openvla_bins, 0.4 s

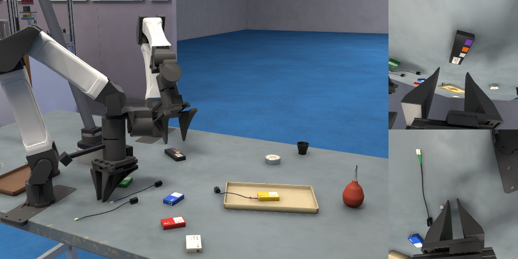R -228 165 1074, -1 97 24, -76 -17 63, 17. L -61 29 1349, 25 96 -16, 88 -15 46, 59. Camera 479, 0 -96 -29

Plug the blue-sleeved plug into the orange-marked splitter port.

134 127 126 128 120 127 59 128 128 128 128 128 128 199
